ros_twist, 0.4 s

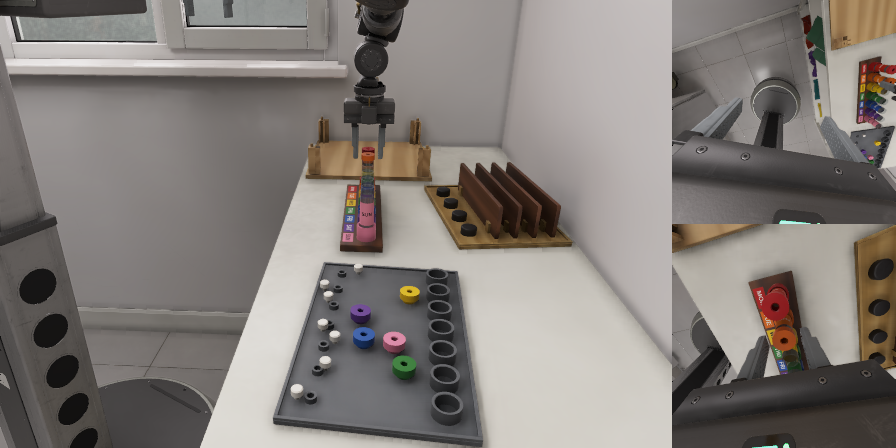R 524 -382 124, 0 0 -100, 47 -88 0, 45. L 458 10 418, 0 0 -100, 0 -100 0, 110. Camera -478 -911 473, 77 47 -42, 52 -85 0

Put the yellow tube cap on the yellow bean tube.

right_twist: {linear: {x: -0.068, y: -0.053, z: 0.065}, angular: {x: 0.00, y: 0.00, z: -0.07}}
right_gripper: {position: 0.045}
left_twist: {linear: {x: 0.000, y: 0.000, z: 0.000}, angular: {x: 0.00, y: 0.00, z: 0.00}}
left_gripper: {position: 0.110}
